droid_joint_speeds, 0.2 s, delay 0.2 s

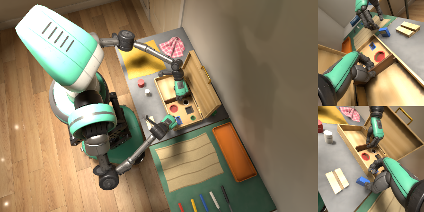R joints -11 39 11 136 53 -77 -4, 372 -233 97, -4 8 -100, 88 48 1, 36, tips 15 21 124, 24 72 125, 6 72 125, -10 40 66, -21 39 60. L joints 71 14 -75 68 94 -60 -53, 510 -85 60, 1 -4 -100, 9 99 -4, 1, tips 16 -39 124, 24 -55 125, 7 -53 125, -10 -43 56, -22 -42 51. Torso joints 257. Base. Camera 210 -546 1230, 13 35 -93, 94 -34 0

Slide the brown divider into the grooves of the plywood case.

[0.00, 0.00, 0.00, 0.00, 0.00, 0.00, 0.00, 0.62, 0.000, 0.000, 0.000, 0.000, 0.000, 0.000, 0.000, 0.000, 0.000, 0.000, 0.000, 0.000, 0.000, 0.000, 0.000, 0.00, 0.00, 0.00, 0.00, 0.00, 0.00, 0.00, 0.98, 0.001, 0.097, 0.036, 0.013, -0.048, 0.018, 0.011, -0.062, 0.031, 0.000, 0.000, 0.000, 0.000, 0.000, 0.000, 0.000, 0.000, 0.000, 0.00]
